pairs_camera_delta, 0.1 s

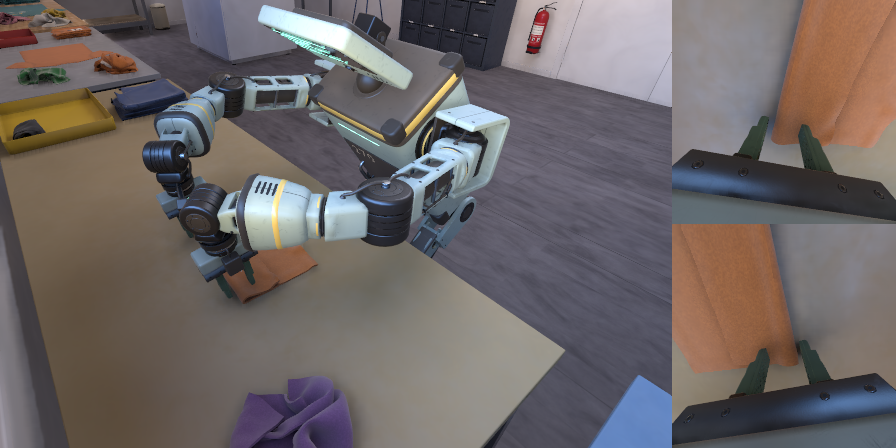R -344 8 964, 10 74 67, -80 46 -38, 43. L -204 128 805, 11 73 67, 79 -47 39, 43. Base. Camera 626, 0 -79 -61

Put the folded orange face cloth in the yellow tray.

R: position x=-1 y=+6 z=+5 rotation rx=+0.0 ry=+0.0 rz=+0.1 | L: position x=+0 y=+7 z=+6 rotation rx=-0.1 ry=+0.0 rz=+0.0
